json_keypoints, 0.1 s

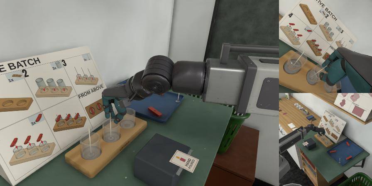R 706 -118 108, 17 -12 -98, 86 -46 21, 14, tips 13 27 122, 20 59 122, 4 53 122, -9 31 79, -18 32 70. Camera 544 349 426, 15 -89 -43, -98 -19 5
{"arm": {"points": [685.5, -103.3, 225.2, 691.0, -110.1, 104.3, 720.2, -125.8, 111.3], "thumb": [13.4, 27.2, 122.2], "index": [20.4, 58.8, 122.0], "middle": [4.0, 53.3, 122.0], "ring": [-8.7, 31.3, 78.7], "little": [-18.4, 32.1, 70.5]}}

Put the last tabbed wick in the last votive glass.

{"arm": {"points": [687.7, -104.0, 231.4, 693.1, -110.7, 110.5, 722.6, -126.7, 117.5], "thumb": [13.5, 26.8, 122.2], "index": [21.4, 58.8, 122.0], "middle": [4.0, 53.4, 122.0], "ring": [-8.8, 31.5, 77.5], "little": [-17.5, 32.6, 70.5]}}
